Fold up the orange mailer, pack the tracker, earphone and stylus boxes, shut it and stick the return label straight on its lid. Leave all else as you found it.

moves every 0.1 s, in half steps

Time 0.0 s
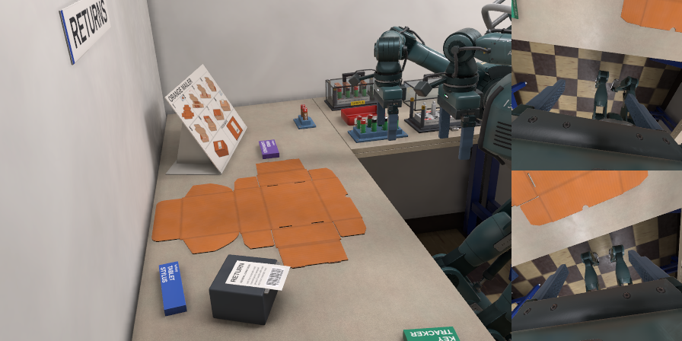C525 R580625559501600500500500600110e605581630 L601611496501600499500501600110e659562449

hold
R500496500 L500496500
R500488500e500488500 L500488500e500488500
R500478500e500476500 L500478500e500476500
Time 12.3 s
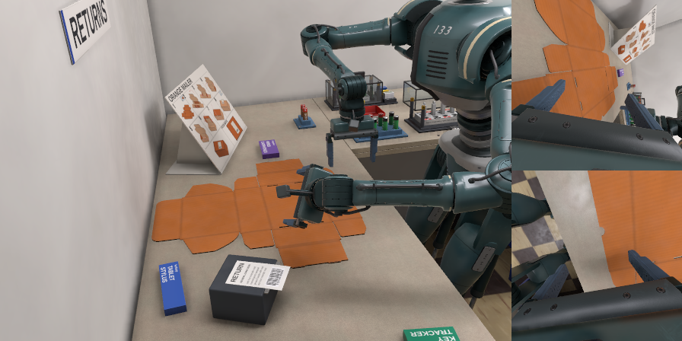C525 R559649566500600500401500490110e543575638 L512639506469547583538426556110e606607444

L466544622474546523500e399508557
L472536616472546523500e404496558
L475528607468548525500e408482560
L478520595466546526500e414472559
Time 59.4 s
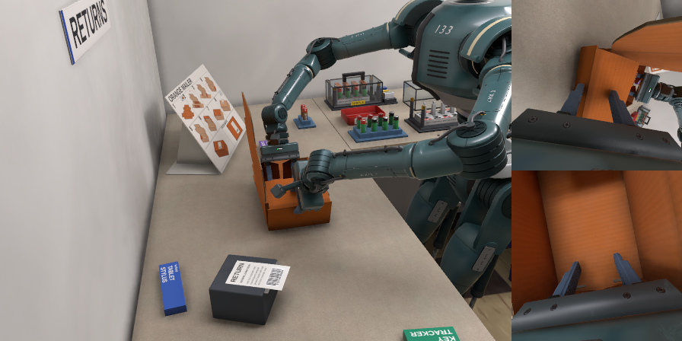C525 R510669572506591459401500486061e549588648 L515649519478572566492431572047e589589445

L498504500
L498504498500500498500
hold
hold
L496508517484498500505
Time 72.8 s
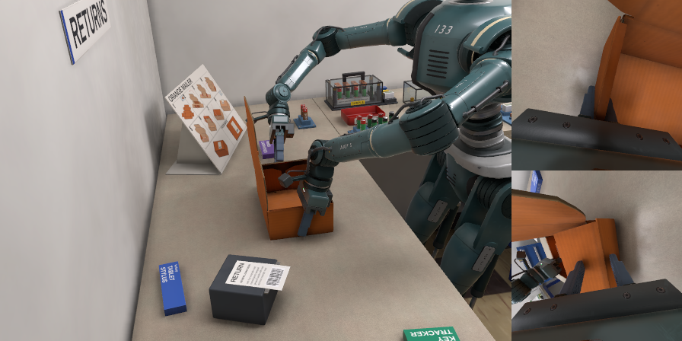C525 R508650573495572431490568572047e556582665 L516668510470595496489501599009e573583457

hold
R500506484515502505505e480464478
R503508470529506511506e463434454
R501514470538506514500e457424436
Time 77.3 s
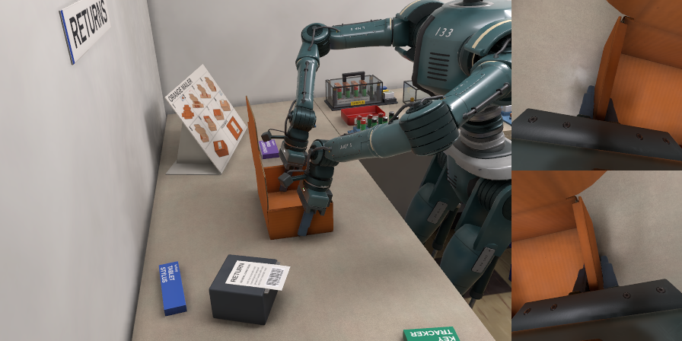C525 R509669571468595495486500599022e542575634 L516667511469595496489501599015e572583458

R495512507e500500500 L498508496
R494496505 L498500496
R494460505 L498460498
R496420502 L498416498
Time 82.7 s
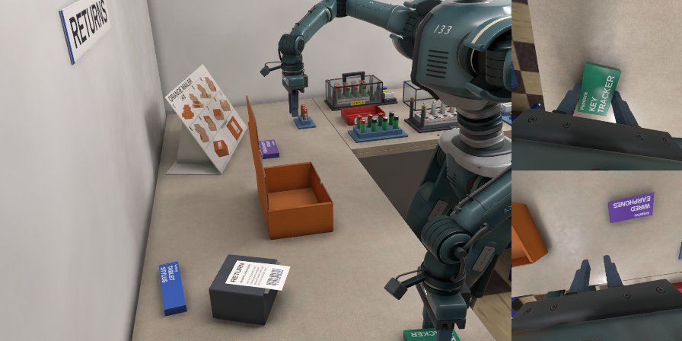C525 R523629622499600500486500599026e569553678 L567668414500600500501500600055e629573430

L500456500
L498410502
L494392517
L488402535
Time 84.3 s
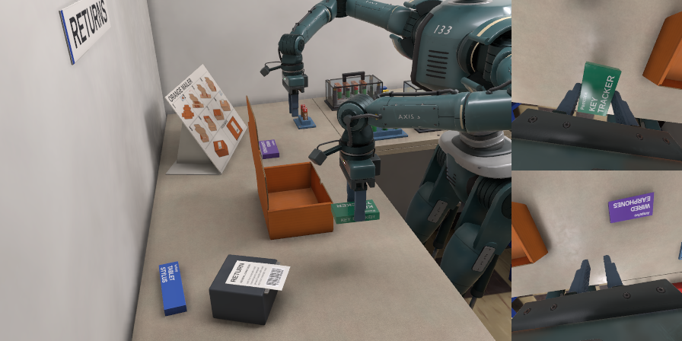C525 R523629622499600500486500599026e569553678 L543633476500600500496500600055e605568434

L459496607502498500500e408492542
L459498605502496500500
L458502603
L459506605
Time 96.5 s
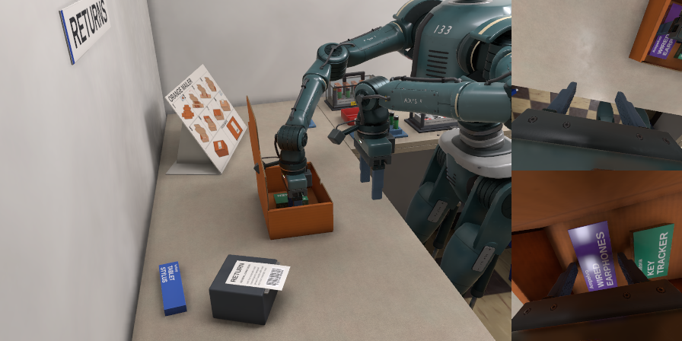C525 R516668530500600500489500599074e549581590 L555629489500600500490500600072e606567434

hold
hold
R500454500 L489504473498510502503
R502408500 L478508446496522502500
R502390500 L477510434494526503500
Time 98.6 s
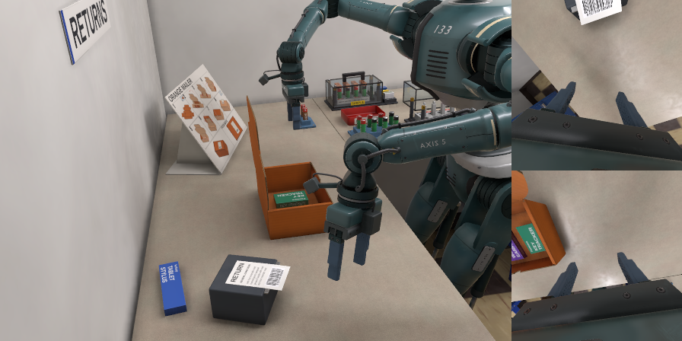C525 R522631608500600499489501599074e560551669 L531638429486598486568520571075e613570432

R508486600e561506568 L495500486498506500500
R505492564
R502498522
hold
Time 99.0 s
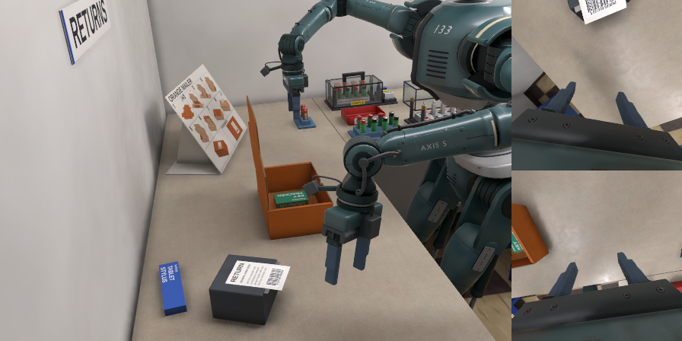C525 R523629622500600499489501599074e569552678 L530638428486598486570520569075e612570432

L500502500
hold
hold
hold
L500500502
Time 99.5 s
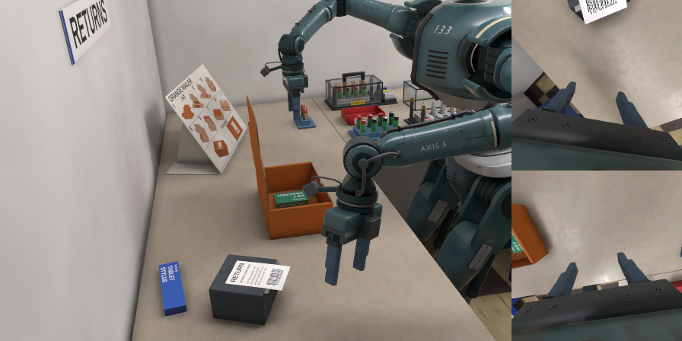C525 R523629622500600500489500599074e569552678 L530638428486598486570520569075e612570432

L500500502
hold
hold
B500502497
B501506487
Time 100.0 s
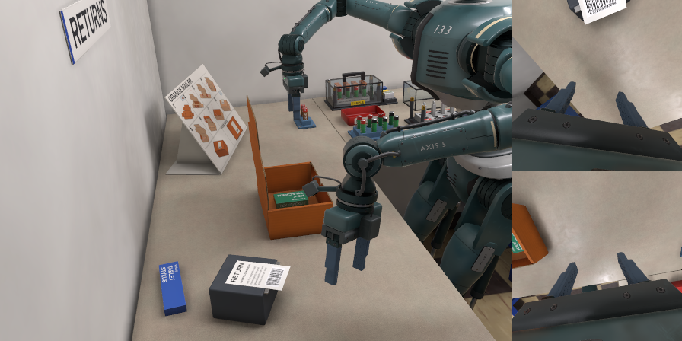C525 R524629622500600500489500599074e569552678 L530638428486598486570520568075e612570432

B502513472
B503519458
B504525446
B505529437
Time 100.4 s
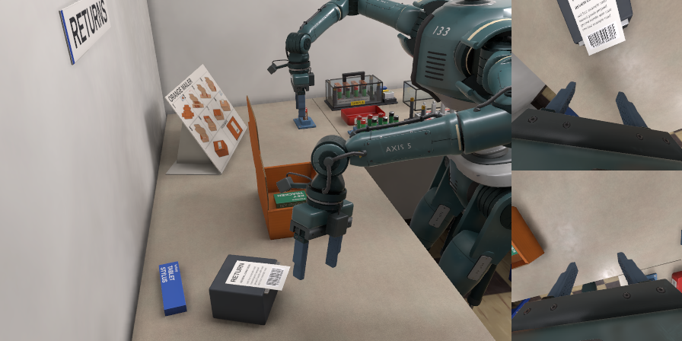C525 R530629627500600500500500600074e582552677 L515638434484598488577520560075e596570428

B506532430
B507534426
B507534425
B507533428
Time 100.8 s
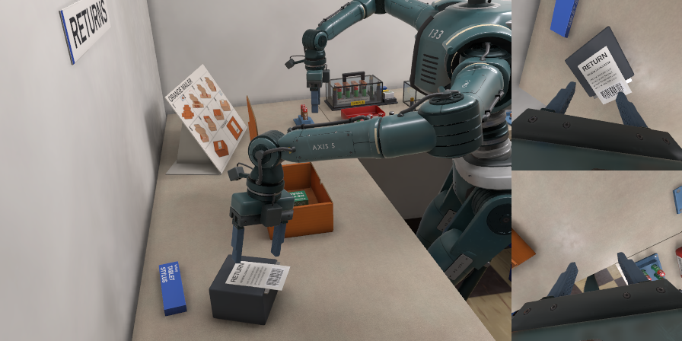C525 R544629634500600500522500598074e605552673 L487638448482598491588520542075e566570426

B506530434
B505526444
B504520456
B502514469
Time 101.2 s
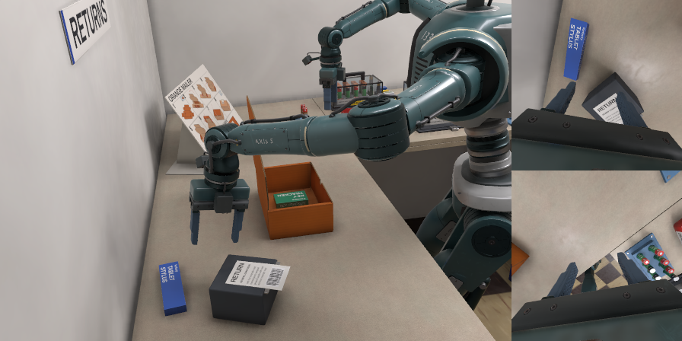C525 R555629637500600500538500592074e622552665 L468638464481598495594520526075e542570428

B501507483
hold
hold
hold
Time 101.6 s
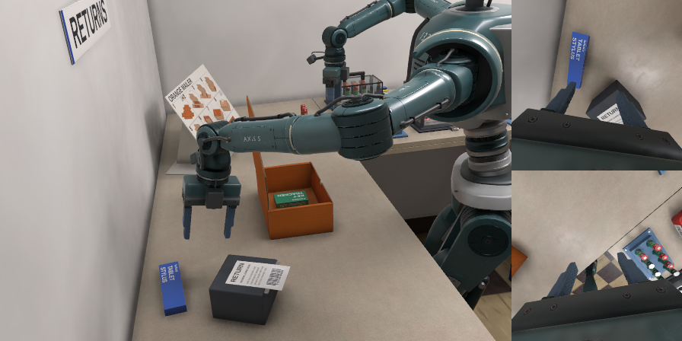C525 R558629638500600500541500591074e625552664 L465638468480598495595520523075e538570430

hold
hold
L471518495500500500494
L441538490
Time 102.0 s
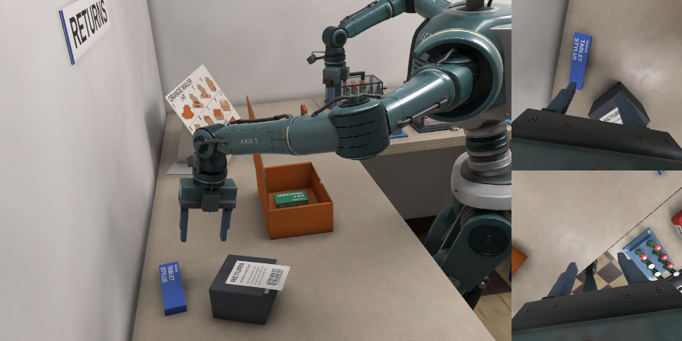C525 R558629638500600500541500591074e625552664 L461641467480598495595520524069e536570431

L428548487
L430550487500500502500
L438556488
L451564489498500502500
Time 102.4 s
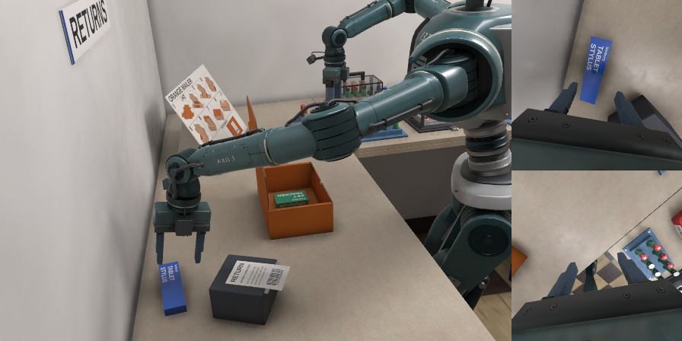C525 R558629638500600500541500591074e625552664 L448652465481598496595520524069e527575442

L465574492
L479576494
L492560497
L496534498
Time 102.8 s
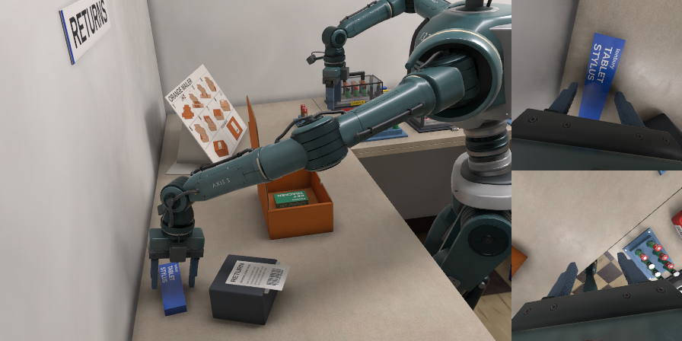C525 R558629638500600500541500591074e625552663 L444666464480598495595520523069e523584452

L498514500
hold
hold
L500500500500500502473
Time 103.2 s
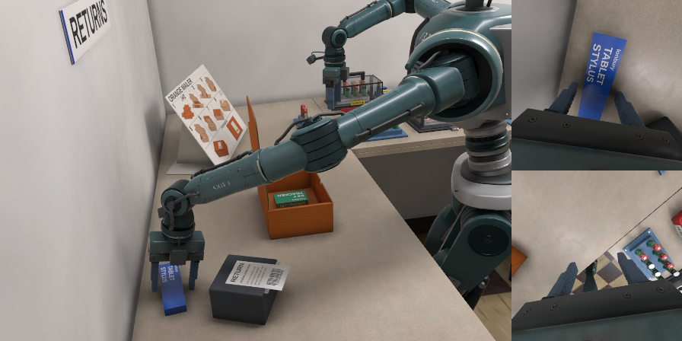C525 R558629638500600500541500591074e625552664 L444667464480598495595521523069e523585453

hold
hold
hold
hold
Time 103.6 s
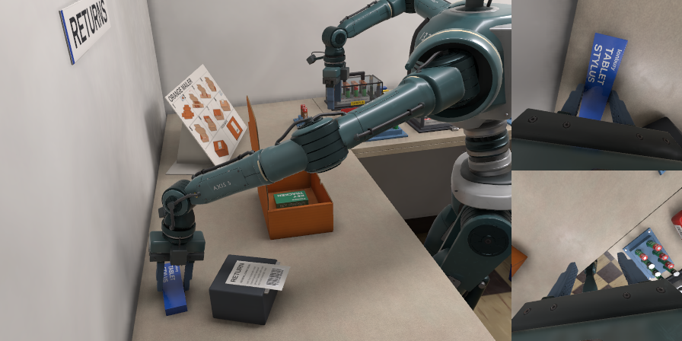C525 R558629638500600500541500591074e625552664 L444667464479598495595521523045e523585452

hold
hold
L500500500500500498495
hold
L500500500
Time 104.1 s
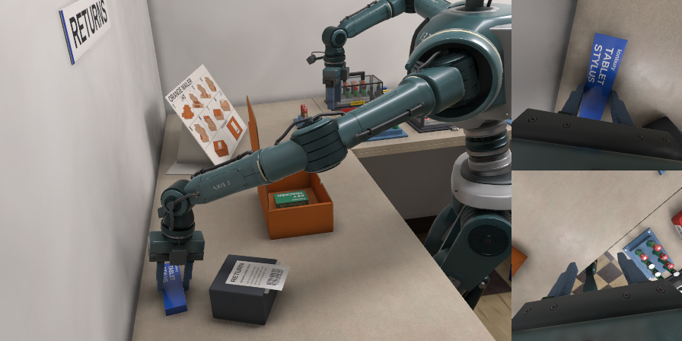C525 R558629638500600500541500591074e625552664 L444667464480598495595521524045e523585453

hold
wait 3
L508456499e509464473
L516414498
L525396491
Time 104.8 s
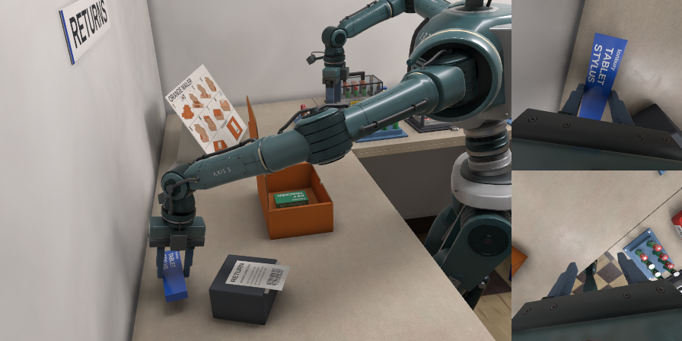C525 R558629638500600500541500591074e625552664 L446656464480598495595521523045e525579447

L537404486500502500500
L554420482502502498500
L575432484502502498500
L590454491502502498500
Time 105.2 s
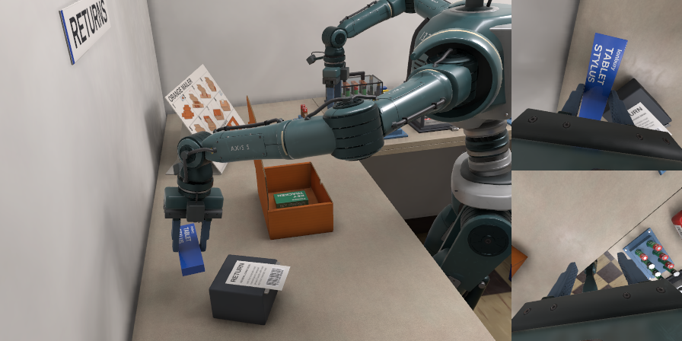C525 R558629638500600500541500591074e625552664 L459639460480598496595521522045e535571432

L600472496502504496500
L604484499
L605488501500504498500
L609494503500504496500
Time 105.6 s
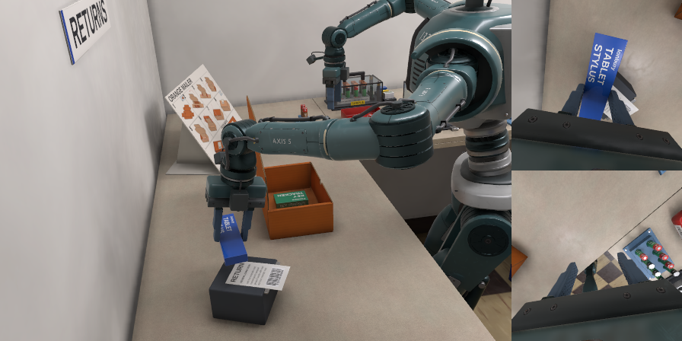C525 R558629638500600500541500591074e625552664 L481636460481598496596520519045e550570420

L609498503
L605500507502502496500
Re500500500 L608500511502504496500e571506470
L607502521502504496500
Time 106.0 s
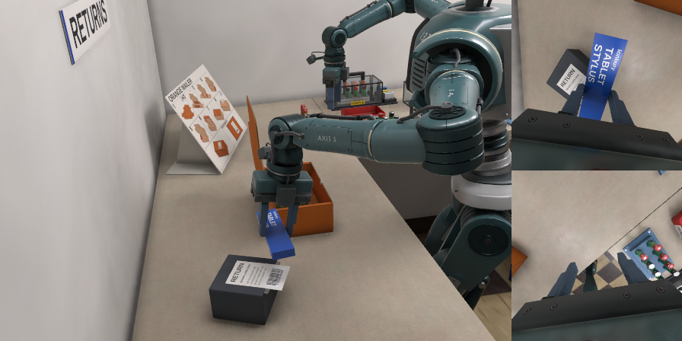C525 R558629638500600500541500591074e625552664 L503635461483598497597518517045e565570412

L600502534502504496500
L594502549502504496500
L579502566502504496500
L553504585502504496500
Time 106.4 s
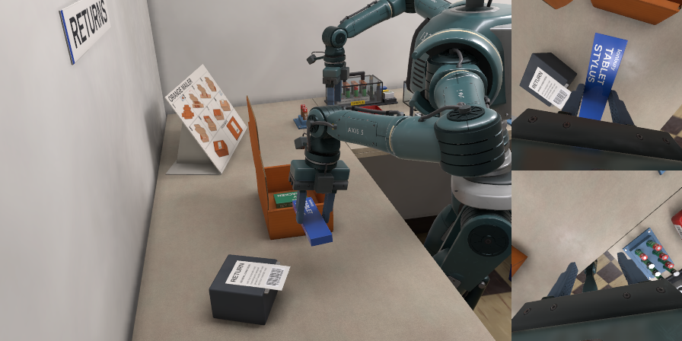C525 R558629638500600500541500591074e625552663 L522636473484599498598516515045e571570410

L528504598500504496500
L505504602500504496500
L491504606502504496500
L485504606e384498578
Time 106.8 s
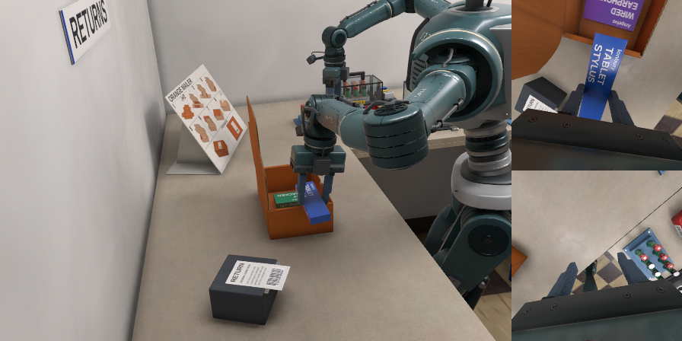C525 R558629638500600500541500591074e625552663 L523637495487599498598513512045e548571421

L483502604502502498500e395494589
L483504604e407494594
L483506602502502500500
L481506605502504500500
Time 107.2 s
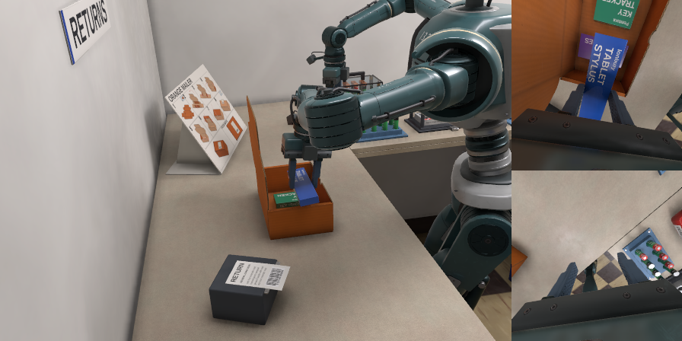C525 R558629638500600500541500591074e625552663 L519638517487599498599513511045e528570441

L481506605
L483508604
L484506596500502500500
L488504562
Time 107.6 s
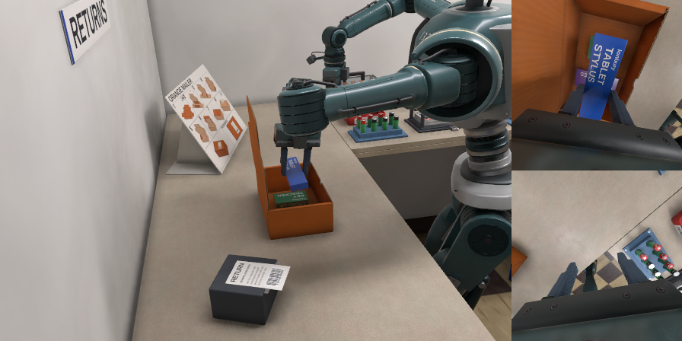C525 R558629638500600500541500591074e625552663 L515639538488599498599512509045e518572463

hold
L500500498502500500500
hold
hold
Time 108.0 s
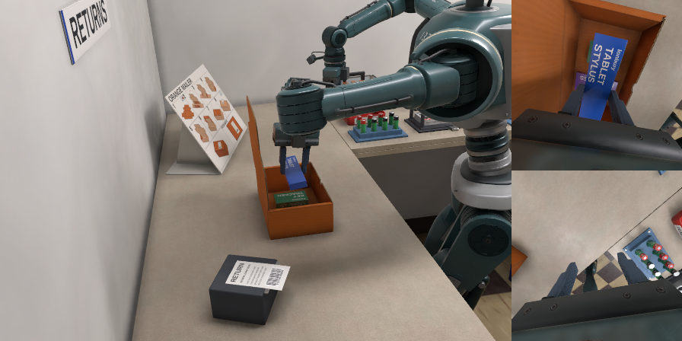C525 R558629638500600500541500591074e625552663 L515639539488599499599512510045e517572465

hold
hold
hold
L498498498
hold
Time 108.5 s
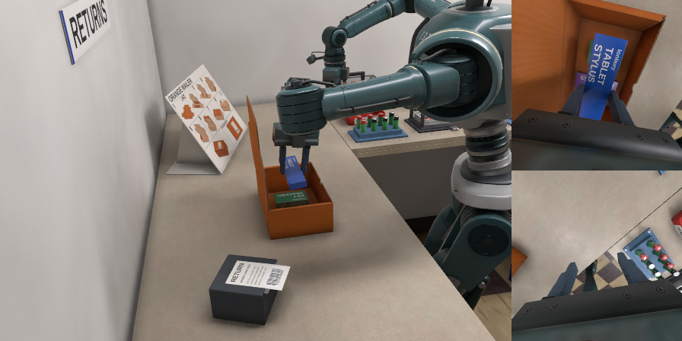C525 R558629638500600500541500591074e625552664 L515639539488599499599512509045e517572465

hold
hold
L498524504499498506500e497506510
L497548506499498510500e496514519
L499560506499500508500
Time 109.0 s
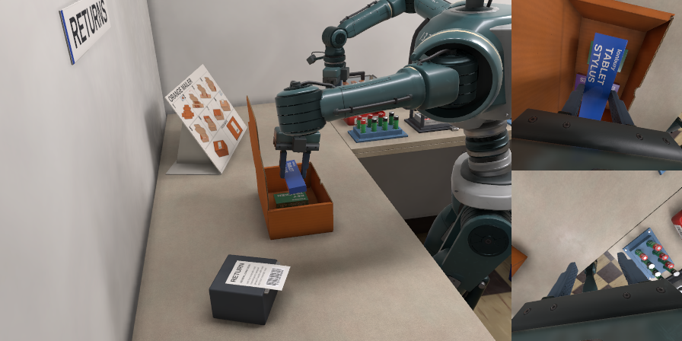C525 R558630638500600500541500591074e625552663 L514644539484599498598516510045e517574467

L498560502
L500564500
L500560498
L500548498
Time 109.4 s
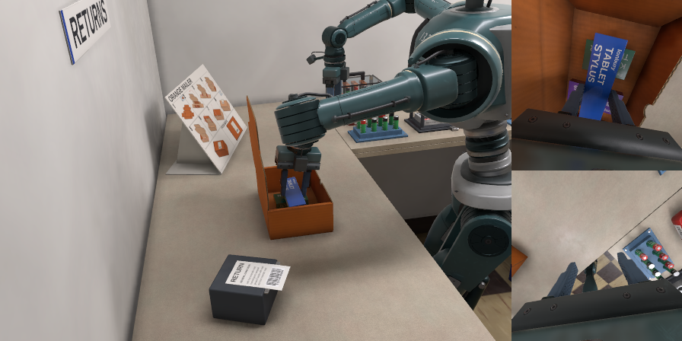C525 R558629638500600500541500591074e625552663 L514657540483598498598517510045e517580469

L500534500500500500515
L502518500
hold
L500500500
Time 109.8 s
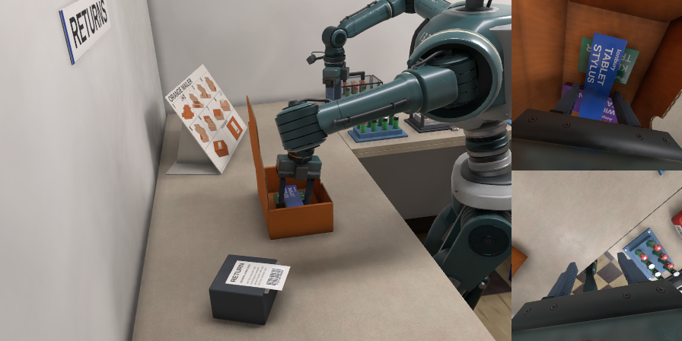C525 R558629638500600500541500591074e625552663 L514662540483598498598517510060e517583470

hold
hold
hold
R488496505498484502467 L500458500
R475492513498468504500 L500416500e497454486
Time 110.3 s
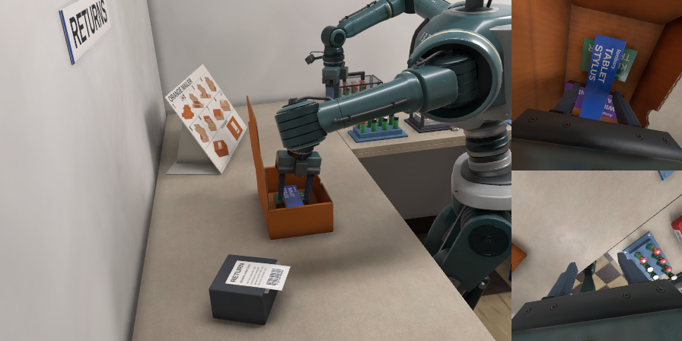C525 R556629639499600499534501594069e625552664 L514656540483598498598518510060e517581469

R469490515498462504500 L504400502500504498500e497444488
R471488515496462504500 L510412503500510496500
R471490515497462506500 L519436506499520494500
R471490513499462506500 L525456509499530490480
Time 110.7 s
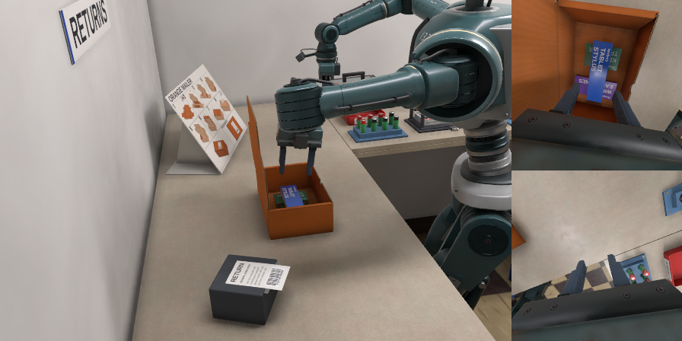C525 R550627642496600496506504600041e623553663 L517639540486599500599514499060e516572467

R469490513499462506500 L527468511499534490500
R471490515498462504500 L529472509499534490500
R471490515498462504500 L531474509497534490500
R471490515496462504500e485498495 L529474509497532488500
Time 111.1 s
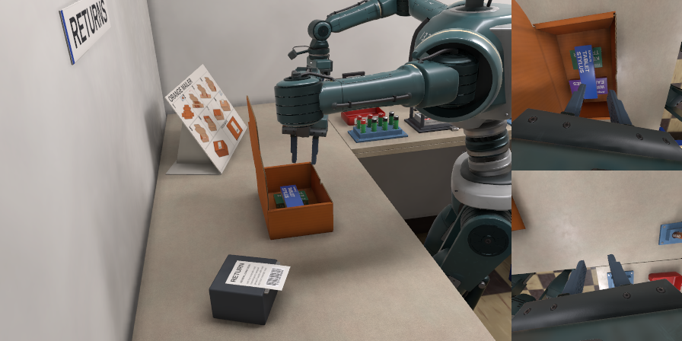C525 R543625645494600493478506597041e620554663 L524633542494600500596506474040e516569468

R471490513497462506500 L529474509499532488500
R471490513499462506500 L527474509499532490500
R473490513498462504500 L517484506499520494500
R471488515498462504500
